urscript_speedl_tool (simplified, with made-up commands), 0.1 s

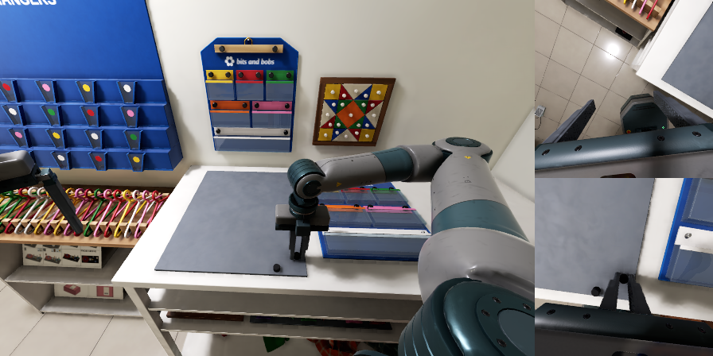R 85 517 395, 0 100 1, 100 0 -4, 18. L -446 322 274, 0 100 0, 82 0 57, 128. Base. Head -35 33. Camera 1340, 0 55 84, 100 0 0

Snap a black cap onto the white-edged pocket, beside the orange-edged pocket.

right: speedl(in_tool([0.043, 0.059, -0.103, 0.00, 0.00, 0.00]), a=5)
right: rq_move(255)
left: speedl(in_tool([0.000, 0.000, 0.000, 0.00, 0.00, 0.00]), a=5)
left: rq_move(0)
set_base([0.000, 0.000, 0.00])
set_head([0.00, 0.00])
